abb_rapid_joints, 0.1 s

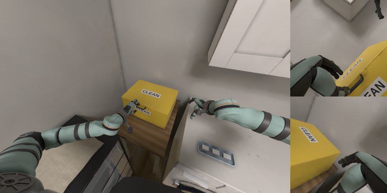R joints 61 66 -62 118 57 -62 94, 517 -151 251, 14 27 -95, 98 10 17, 81, tips 12 -11 103, 18 88 104, 3 90 105. L joints 29 58 -50 126 -6 -57 96, 492 160 224, 64 -18 -74, -71 20 -67, 30, tips 12 -18 104, 18 -60 106, 3 -60 105. Torso joints 300. Base. Head 12 38. Camera 114 18 676, 72 16 -67, 21 -98 -1
T_ROB_R: MoveAbsJ [61.3,65.5,-62.4,117.5,56.6,-62.0,93.9], vmax, fine, tool0;
T_ROB_R: g_MoveTo 80.6;
T_ROB_R: Set_thumb [12.5,-10.5,103.2];
T_ROB_R: Set_index [18.2,88.4,104.5];
T_ROB_R: Set_middle [2.9,90.0,105.3];
T_ROB_L: MoveAbsJ [29.0,57.7,-50.0,125.8,-6.1,-57.5,96.2], vmax, fine, tool0;
T_ROB_L: g_MoveTo 29.6;
T_ROB_L: Set_thumb [12.3,-18.2,104.3];
T_ROB_L: Set_index [18.0,-60.3,105.6];
T_ROB_L: Set_middle [3.3,-60.4,105.0];
Set_torso [300.5];
Set_base [0.0,0.0,0.0];
Set_head [12.1,38.1];

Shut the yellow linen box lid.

T_ROB_R: MoveAbsJ [61.3,65.4,-62.5,117.4,56.5,-61.9,93.8], vmax, fine, tool0;
T_ROB_R: g_MoveTo 80.1;
T_ROB_R: Set_thumb [12.6,-10.5,103.2];
T_ROB_R: Set_index [18.2,89.5,104.4];
T_ROB_R: Set_middle [3.0,90.2,105.3];
T_ROB_L: MoveAbsJ [30.3,60.9,-48.7,130.2,1.2,-60.4,94.7], vmax, fine, tool0;
T_ROB_L: g_MoveTo 38.9;
T_ROB_L: Set_thumb [12.2,-14.0,104.3];
T_ROB_L: Set_index [18.0,-64.6,105.5];
T_ROB_L: Set_middle [3.3,-64.6,105.0];
Set_base [0.0,0.1,0.0];
Set_head [12.1,37.9];
